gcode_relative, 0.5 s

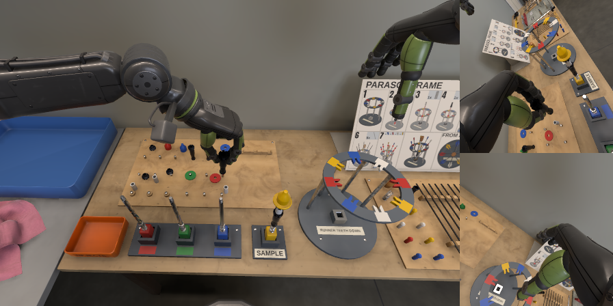R 423 -253 412, 0 0 -100, 100 0 0, 96, tips 15 -12 123, 21 106 124, 4 106 125, -13 107 122, -28 104 102. L 403 13 259, 1 0 -100, -18 98 0, 8, tips 15 -34 124, 24 -58 126, 6 -55 125, -10 -42 56, -22 -41 51. Base. Head 0 49. Camera 101 -1 618, 66 0 -75, 0 -100 0

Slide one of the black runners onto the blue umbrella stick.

T2 G91 G1 X-61.3 Y-3.1 Z28.1 A-0.1 B0.2 C-1.3 S0.0
